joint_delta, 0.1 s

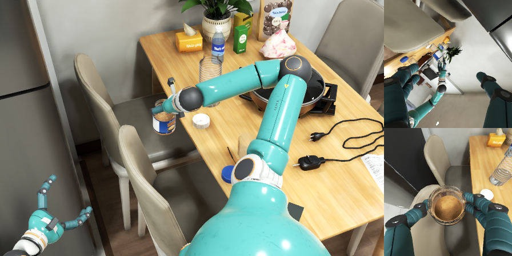R joints 72 123 -58 131 -123 61 2, 462 -511 1010, 60 -43 -68, -62 -79 -4, 60, tips 0 -40 145, 12 36 146, -12 39 146. L joints 64 36 -24 100 -78 50 2, 527 -54 1034, 11 -98 -14, 69 -3 73, 111, tips 0 65 145, 12 -64 146, -12 -64 146. Torso joints 422. Camera -60 474 1955, 29 -67 -68, -92 -39 0

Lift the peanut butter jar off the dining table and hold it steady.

R509433546506491526467485t500528493i500477495m500479496 L515459480412543501586501t500501500i500500500m500500500
